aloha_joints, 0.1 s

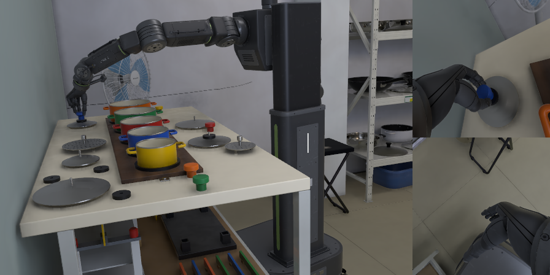R joints 7 22 -58 25 132 -12 27, 275 -277 441, 27 73 -63, 10 -68 -73, 81, tips 13 -10 103, 18 89 104, 3 90 105, -11 90 102, -24 88 86. L joints 62 95 -90 58 131 -36 -39, 358 730 907, -1 0 -100, -96 -29 1, 28, tips 13 -20 104, 20 -59 105, 5 -61 105, -8 -34 48, -18 -34 43. Torso joints 729. Base. Camera -1333 1122 1177, 84 -48 -24, -51 -86 -6
[1.080, 1.657, -1.573, 1.021, 2.288, -0.627, -0.674, 0.34, 0.013, -0.020, 0.104, 0.020, -0.059, 0.105, 0.005, -0.061, 0.105, -0.008, -0.034, 0.048, -0.018, -0.034, 0.043, 0.123, 0.392, -1.009, 0.430, 2.304, -0.205, 0.464, 1.00, 0.013, -0.010, 0.103, 0.018, 0.089, 0.104, 0.003, 0.090, 0.105, -0.011, 0.090, 0.102, -0.024, 0.088, 0.086, 0.729, 0.000, 0.000, 0.000]

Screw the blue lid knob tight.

[1.115, 1.565, -1.614, 0.790, 2.560, -0.864, -1.166, 0.16, 0.013, -0.028, 0.102, 0.020, -0.055, 0.104, 0.005, -0.057, 0.104, -0.008, -0.034, 0.048, -0.018, -0.035, 0.043, 0.123, 0.399, -1.024, 0.443, 2.301, -0.198, 0.483, 1.00, 0.013, -0.010, 0.103, 0.018, 0.089, 0.104, 0.003, 0.090, 0.105, -0.011, 0.090, 0.102, -0.024, 0.088, 0.086, 0.728, 0.000, 0.000, 0.000]
